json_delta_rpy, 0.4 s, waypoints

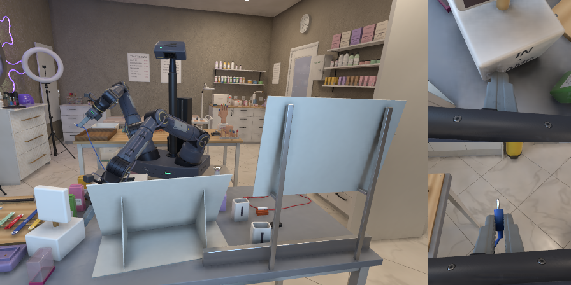R 300 -401 292, 36 -62 -70, -86 -50 0, 11. L 754 12 45, 58 -26 -77, -39 -92 1, 0. Base. Camera 1358 630 545, -94 -24 -25, -26 97 4

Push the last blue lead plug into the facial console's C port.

{"right": {"position": {"x": -0.1, "y": -0.1, "z": 0.1}, "grip": 0.00}, "left": {"position": {"x": 6.5, "y": 8.6, "z": -0.9}, "rotation": {"roll": 0.2, "pitch": -0.4, "yaw": 0.5}}}
